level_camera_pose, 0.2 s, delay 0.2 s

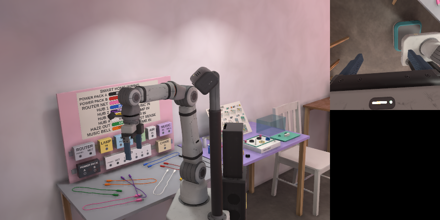R -152 460 1170, 0 100 0, 26 0 96, 110. Base. Camera 1691, -1 25 97, 100 6 0
R462615543500600500526500596110 B500500500

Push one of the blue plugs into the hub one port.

R462624543
